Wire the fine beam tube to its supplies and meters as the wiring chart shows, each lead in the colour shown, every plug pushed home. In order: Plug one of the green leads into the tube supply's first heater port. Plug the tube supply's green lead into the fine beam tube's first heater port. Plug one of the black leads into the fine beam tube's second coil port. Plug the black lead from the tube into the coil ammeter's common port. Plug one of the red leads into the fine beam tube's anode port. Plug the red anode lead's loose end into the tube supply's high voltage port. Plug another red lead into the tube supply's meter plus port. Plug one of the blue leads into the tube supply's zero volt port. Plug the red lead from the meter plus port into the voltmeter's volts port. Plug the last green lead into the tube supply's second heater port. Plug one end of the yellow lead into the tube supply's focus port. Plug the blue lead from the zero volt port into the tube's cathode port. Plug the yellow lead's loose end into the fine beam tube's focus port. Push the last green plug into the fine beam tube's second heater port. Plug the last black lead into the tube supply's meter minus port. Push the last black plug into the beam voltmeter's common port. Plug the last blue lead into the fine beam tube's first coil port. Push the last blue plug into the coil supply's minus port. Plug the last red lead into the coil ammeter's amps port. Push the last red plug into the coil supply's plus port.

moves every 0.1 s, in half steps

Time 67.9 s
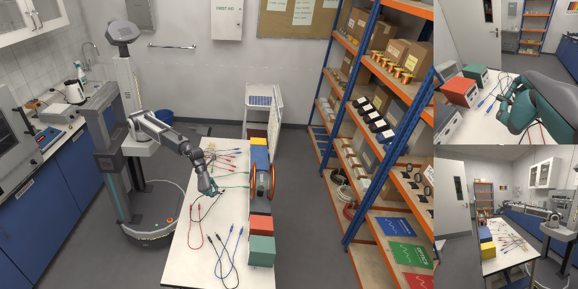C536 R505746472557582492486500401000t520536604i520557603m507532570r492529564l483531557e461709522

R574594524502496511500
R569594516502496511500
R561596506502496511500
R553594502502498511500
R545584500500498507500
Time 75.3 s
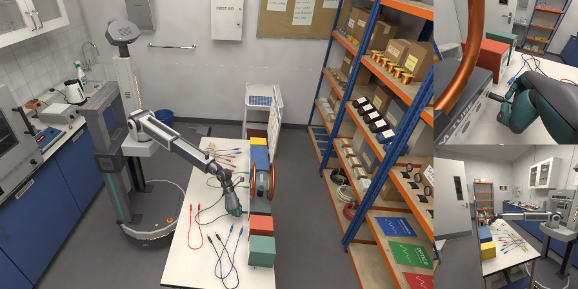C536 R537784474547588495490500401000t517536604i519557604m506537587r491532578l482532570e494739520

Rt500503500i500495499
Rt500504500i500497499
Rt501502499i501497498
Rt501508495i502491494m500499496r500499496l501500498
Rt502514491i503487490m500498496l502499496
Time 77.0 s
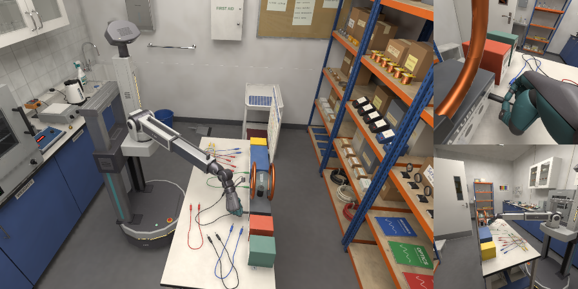C536 R538784473547588495489500401000t516538604i520553601m507532572r492529565l483531557e496739519

hold
Rr500500498
R511504502t503511493i502493495m500500503r500500501l500500502
R502504503t501499498i499505501m500500507r499501506l500500508
R499504503t501492500i498514503m500503513l500501509
R498500501t500491500i498515504m500503512r499503511l500501511
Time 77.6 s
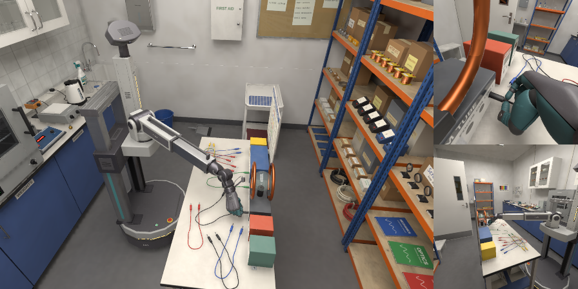C536 R538784474547588495490500400000t517535603i519560603m507534580r492530571l482531564e495739520

R496488500t501490502i498515504l500501507
R489474502t501495501i499505502r500501504
R476464503i499500500m499501502r500500501l500501502
R467462504i500498500l500501502
R470472505
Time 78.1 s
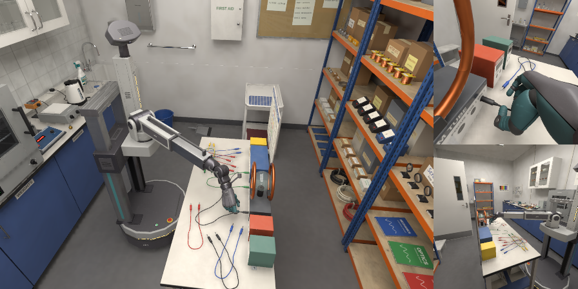C536 R532776474547588495490500401009t518528604i517568605m506536586r491531578l482532570e490733521

R479482504
R489492502
hold
hold
R495500508500490500500
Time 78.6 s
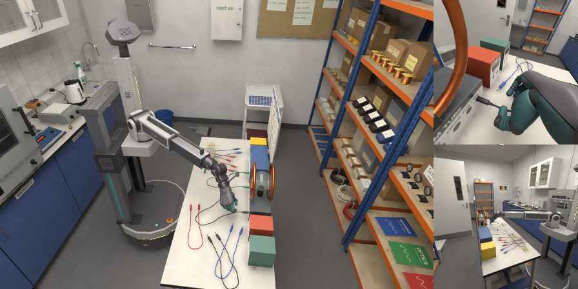C536 R530775475547588496491500400009t518528604i518568605m506536586r491531578l482532570e487731521

R490500518500476500500
R484502527499460503500
R479502534499448503500
R477500538499444503500
R477500538499444503500
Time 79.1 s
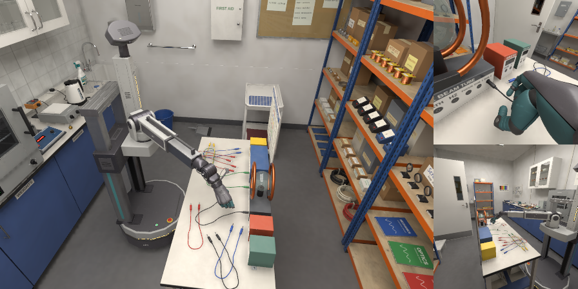C536 R525775483543589512528500404009t518528604i518568605m506536587r491531578l482532570e475731520

R477500538499444503500
R477500538499442503500
R478500540499442503500
R478500540499442503500
R478500540499442503500
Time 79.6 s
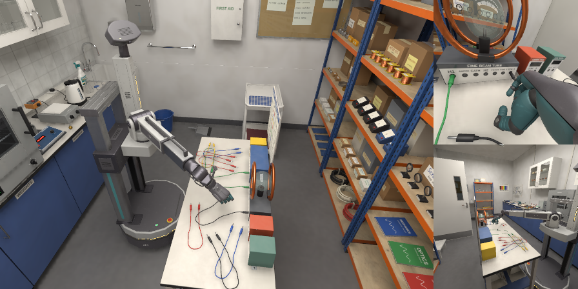C536 R517775495527591532577500436009t518528604i518568605m506536587r491531578l482532570e465730514

R478502540499444503500
R478514540501454502500
R478524540500464500500
R484526531500480500500
R491522520501492502500
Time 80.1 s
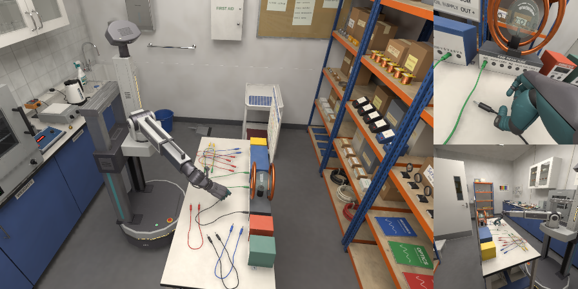C536 R511780505516591537593499463009t518528604i518568605m506536587r491531578l482532570e461733512

R496514509
hold
R501500502
hold
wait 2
R506512513503502501500t499503499i500497499
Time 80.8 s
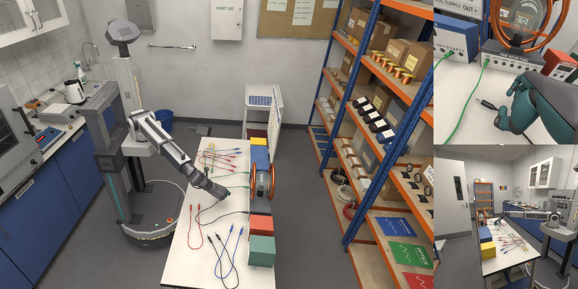C536 R511781506515591538593500464009t518528604i518568605m506536587r491531578l482532570e461734513

R509524525507504500500t500503499m500500499r500500499l501500500
R512534535510506501500t500501500i500499500m500501500
R511538536510506501500t500500499i500499500
R509538525506504501500t500504498i501494498m500499498r500499497l501500498
R505532511503502501500t499500500i500499500m500500501r499500500l500500501
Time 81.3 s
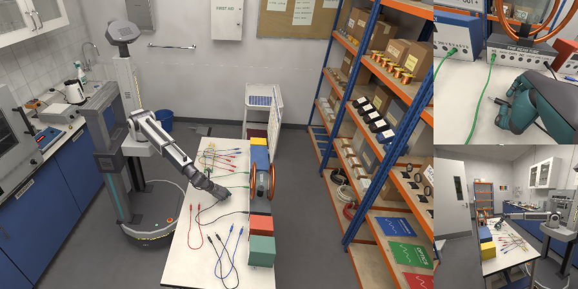C536 R513789513516588544592503460007t518530604i518566605m506536586r491531578l482532570e462743518

R502528503t501503499i501496498m500500499r500500499l501500500
R500522500t500499501i500502501m500501502r500500501l500500502
R500518500t500500501i500500501
Rt499503502i500498502
hold
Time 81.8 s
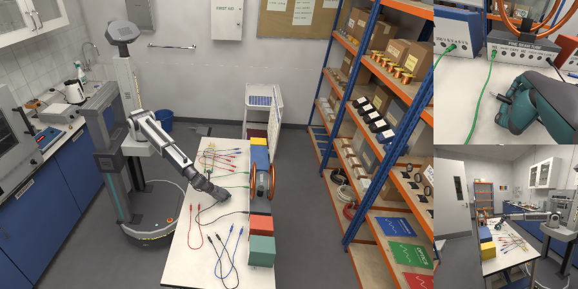C536 R513793514516588544592503460001t519532602i519561602m506536586r491531578l482532570e462745518

Rt498504502i499498502
Ri499502503
Rt499503500i500498500m500500499r500500498l501500499
Rt499507498i501494498m500498496r500499496l501500497
Rt499510496i501490496l502499496
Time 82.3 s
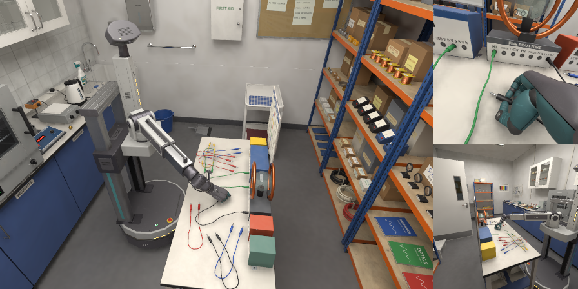C536 R513793514516588544591503460000t520536602i519559602m506536586r491531578l482532570e463745518

Rm500498496r500499496l502499496
Rt499510496m500498496r500499496l502500496
Rm500498496r500499496l501499496
Ri502491496m500499496r500499496l501499496
Rm501499496r500499496l501499496
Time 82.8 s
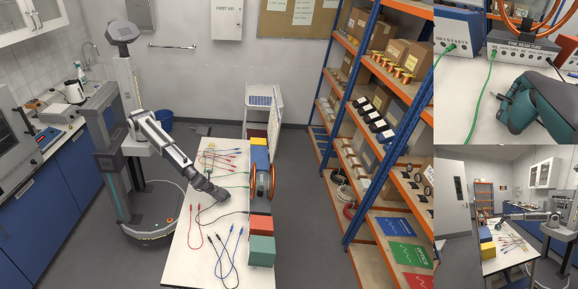C536 R513793514516588544592503460000t520537602i519558602m506533579r492529572l483530563e463745518

R501512502t499509496m501499496r500499496
R504502502t498508496m500499496r500499496l500500498
R504488502500502500500i500492496m500499496r500499496l500501498
R501468502500514500500
R498450501500526500500t500506496i500493496m500500497r500500496l500501499
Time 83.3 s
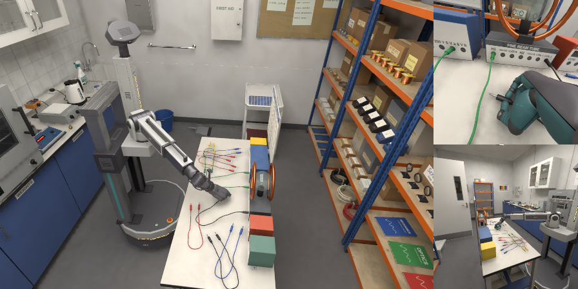C536 R513791514517588544591504458000t519537603i520558603m507532574r492528568l483530558e462742520

R498436501500538500500t500505496i501494497m500500497l500501499
R499422503500544500500t501506496i502493497
R500412504500542500500t501507496i502492496m500501498r500500497
R502408503500536500500t501508495i502491495r500501497
R501420502500530500500
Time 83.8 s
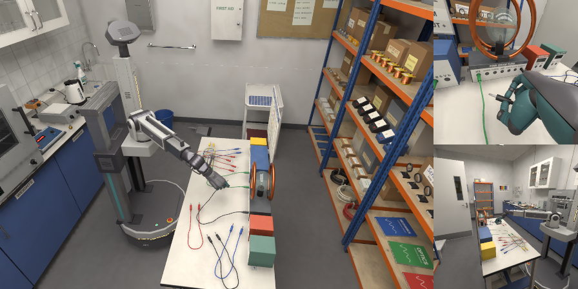C536 R513767514532588534567504426000t519537604i520558603m507532570r492528564l483531556e459724533

R501436502500524500500
R503456501500516500500
R503474501500508500500
R503488501500504500500t501506496i500493496
Rt500503497i499496498
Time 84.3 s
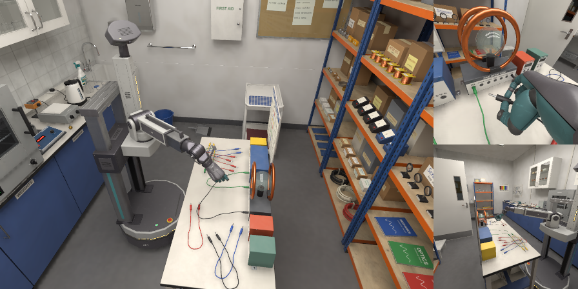C536 R513756514537588530557504418000t519537604i520558603m507533570r492529564l483531556e459714537

Rt500502498i499497499
Rm500500501r500500499
Rl501500502
Ri501496497
hold
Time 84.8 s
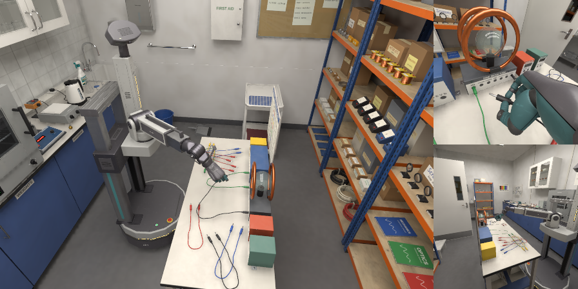C536 R513756514537588530557504418000t519537604i519559604m507533571r492529564l483531557e459714537

hold
hold
hold
hold
B500491500
B499477500
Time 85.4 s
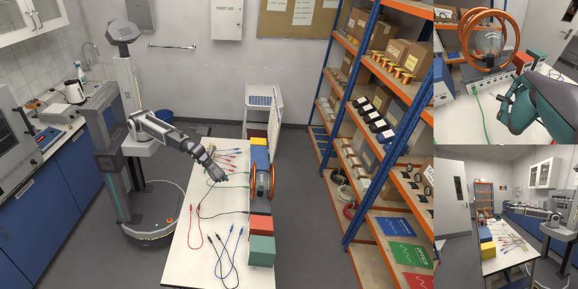C536 R513756514537588529557504418000t519537603i519559603m507533571r492529564l483531557e459715536

R502504492500500500500 B498464500
R500504493 B498457500
B499457499
B499465499
B499478500
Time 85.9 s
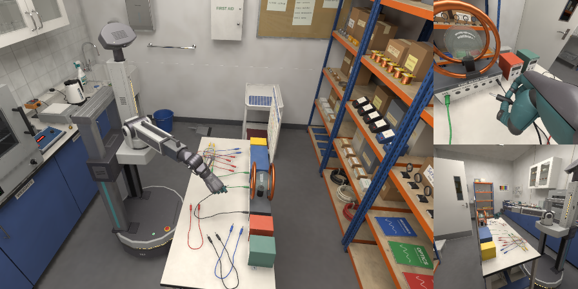C536 R511757491537588529556504418000t519537603i519559603m507533571r492529564l483531557e457715515

hold
hold
hold
hold
R502500499
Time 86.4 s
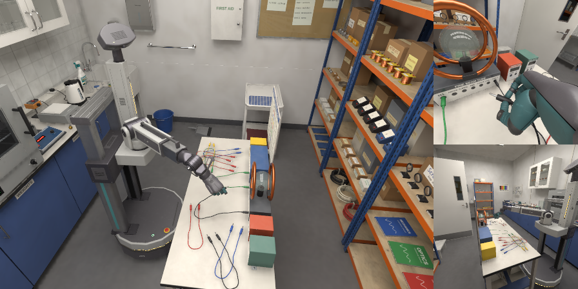C536 R511757490537588529556504418000t519537603i519559603m507533571r492529564l483531557e457715513

hold
R502500496500504500500
R503502482500512500500
R504504462500522500500
R506504439497536499500
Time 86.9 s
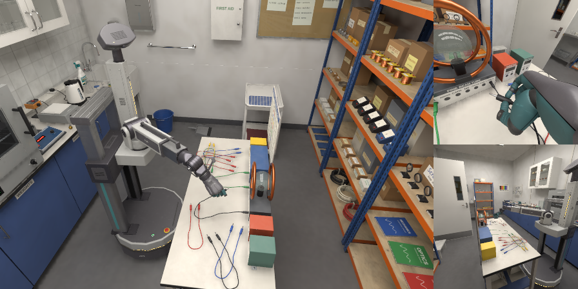C536 R511757487539588527551504414000t519537603i519559603m507533571r492529564l483531557e458715512

R510506423497548499500t501503498i500495498r499500499
R512506414497554499500t501504498i501494497
R514514410497556499500t501505497i501493497
R519534414496552500500t501507497i502492496m500500499l501500500
R528558425496542500500t501508496
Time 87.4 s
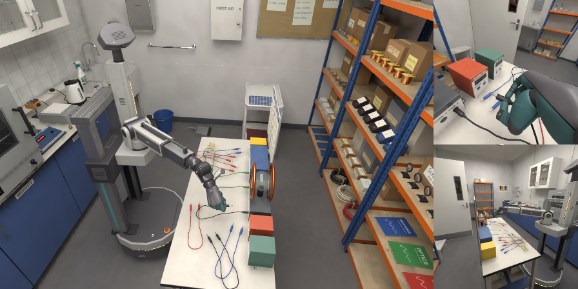C536 R515761461547588504503502400000t520536604i519558603m507533571r492529564l483531557e469719504

R536580444496526500500i502492495
R537588465497514502500t501509495i501490494
R535580480498508501500t501510495
R532562491
R528536496
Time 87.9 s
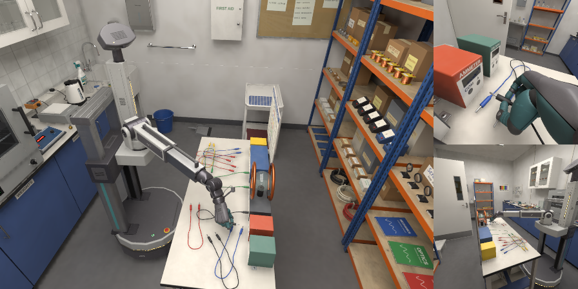C536 R523780452547588496490501401000t520536604i519557603m507533570r492529564l483531557e482736498

R521516499i502492496
R509506499t500509495i501493496r500500498
Rt500506497i500496498
Rt500505497l500500501
Rm500500501r500501499
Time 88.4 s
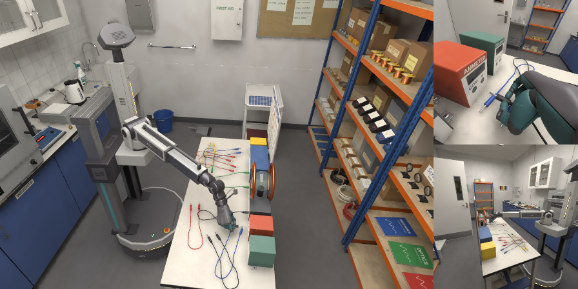C536 R527784451547588495490500401000t519536604i519558603m507533570r492529564l483531556e484739498

hold
hold
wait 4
R513498499499496503500
R526496500500490507500
R531498500501488509500
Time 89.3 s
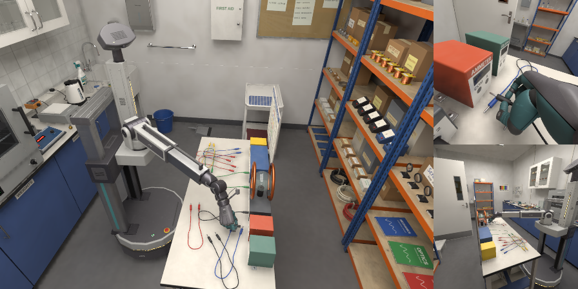C536 R530784451544590498494500400000t519536604i519558603m507533571r492529564l483531557e487738497

R531498500500490507500
R528498499
R521498499
R516500499
R512500500
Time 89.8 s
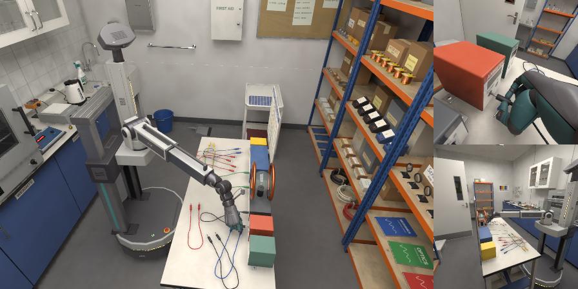C536 R535784451542591499498500400000t519536604i519558603m507533571r492529564l483531557e493737495

hold
hold
hold
R504500500t500508495i501493496m500500502r499500500l501500502
R509500499t501512493i502489494
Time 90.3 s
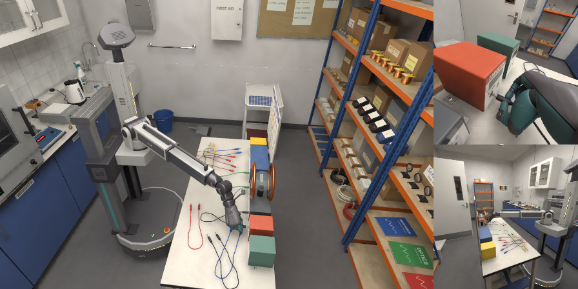C536 R536784451542591499497500400000t519536604i519558603m507532571r492529564l483531557e494737495

R512500500t501513492i502489493m500500501l501500501
R516500499t502514491i503488492m500500499r500500498
R522500500t502517489i502486490l501500500
R522502500t503519487i500484488m500500498
R521502499t504521485i503483488l501500500
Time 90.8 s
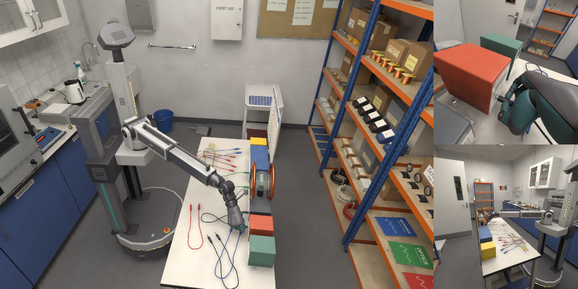C536 R539784450542591499497500400000t517537604i519556602m507532571r492529564l483531557e497737494

R523504499t505523483i504482486
R522504500t507525480i505480484
R517502501501498502500t507525480
Rt505524481i505479483
hold
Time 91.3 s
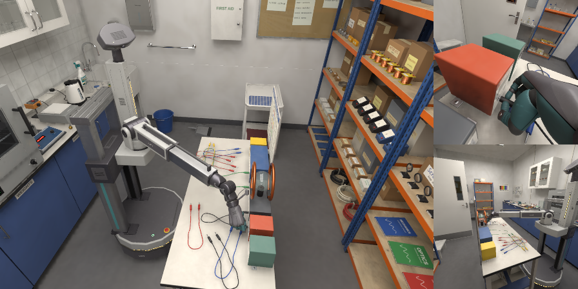C536 R541784450542591499498500400000t517537604i519557603m507532570r492529564l483531557e499737494

R512504500
hold
Rt503519487i504484488
R506504501t501507496i501494496r500500499
R501504502t500499500i500501500r500500499l501500500
R498504501r499500500l499500500
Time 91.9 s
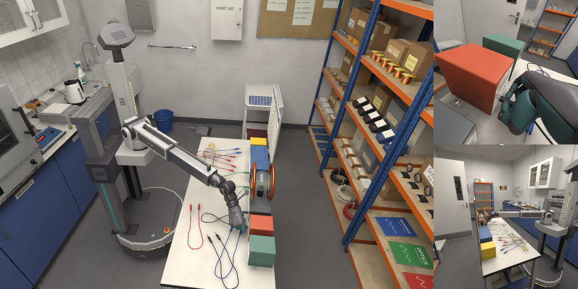C536 R541784450542591499498500400000t517537604i519557602m507532570r492529564l483531557e498737494

R500504500500500500500t500498500r499500500l500500501
Ri500501501r499500500l500500501
R498504501500502500500t500497500i499503501r501500500l501500500
R488502503501506497500t500493501i499507502m500500504r500500503l501500502
R478500502498508494500i498508502m500501507r500501506l500500508
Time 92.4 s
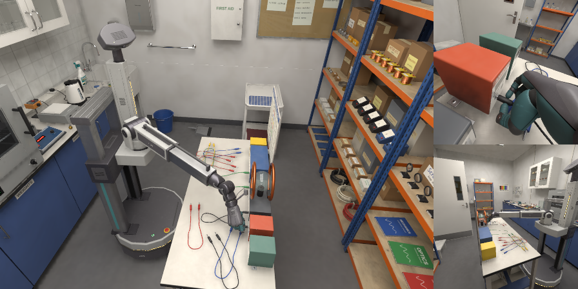C536 R539784450544590498495500400001t518531605i518562604m507532572r492529566l482531558e497737495

R475500502498510494500t500497500i499505502m499502512l500500506
R477500501500510493500t500501499i500501501l500501508
R487500501i500499500m499502506r500500506
R496500500m500502504l500502504
Rr499500505l500501502
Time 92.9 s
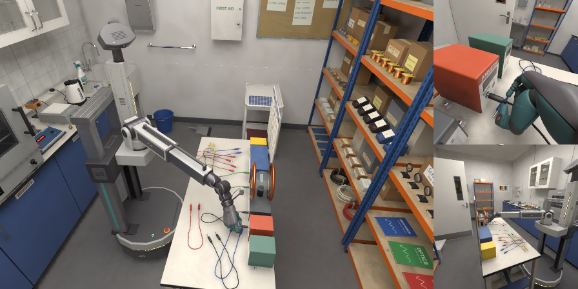C536 R534784450547588496490500401005t518531604i518565605m506535583r492530575l482532567e492738497

Rt500503500i501497499m500502504r499502503l500501504
Rt500504500i501495499m500501503
Rt500504500
Rt500503500i500496499
Rt500502500i500496499
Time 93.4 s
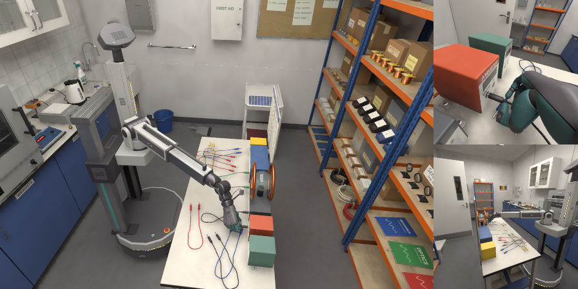C536 R534784450547588496490500401000t518535604i519560604m506536587r491532578l482532570e492738496

Rt500502500i500496500
Rt500497499i501496499
Ri501496499
Rt500501499i500499499
Rt501508497i501495497m500499498r500499497l501500499
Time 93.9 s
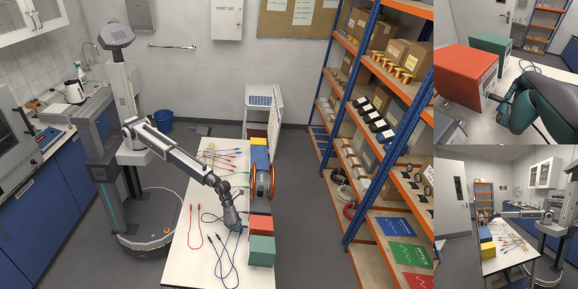C536 R534784450547588496490500401000t517534603i520555603m506536587r491532578l482532570e492738496

Rt502514494i502491494m500498496r500499496l501499496
Rt500499501i500498500m500500501r500499500l500500501
Rt501505498i501496498m500501500r500500499l501500501
Rt501511494i502491494m500499497r500499497l501500499
Rl502499496
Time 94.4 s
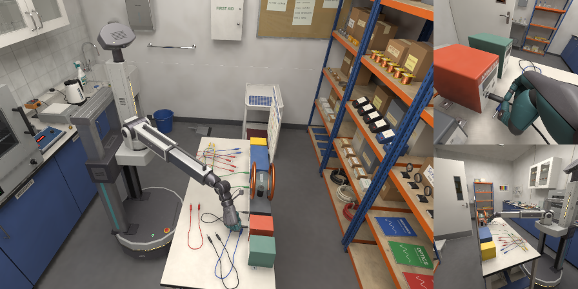C536 R534784450547588496490500401000t518537604i520553602m507536585r491531576l482532569e492738496

Rt501512493i502490493m500498496r500499496
R504500500t501513492i502489492m500499496r500499496l501500496
R509502499t502513492m500499496r500499496l501500496
R513502499t502514491i503488491m500499496r500499496
R516502499t503515490i503487490m500499496r500499496l501500497
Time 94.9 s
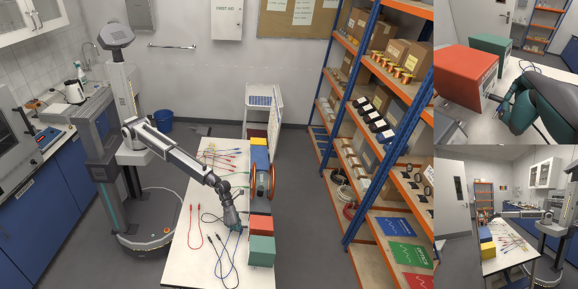C536 R534784450547588495490500401000t516538604i520553602m507533578r492529571l483531562e492738496

R521504499m500499496r500499496l501500497
R525504498t503516489i503486489m500499496r500499496
R526504500m500499496r500500496l500500498
hold
Rm500500497r500500497l500500499
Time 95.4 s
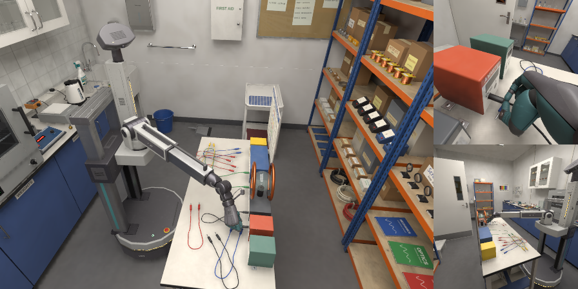C536 R536784450547588495490500401000t516538604i520553602m507532572r492528566l483531558e493739496

R518506498
hold
Rr500501498l501500500
hold
R513504499t503514490i503488491m500500501r500501499l500500501
R503504501t502506495i500498497m500500505r500500503l500501504
R498506501t501495500i498510502m500502509r499502510l500501510
R498504501t501491500i498515503m500502510r499501508l500501508
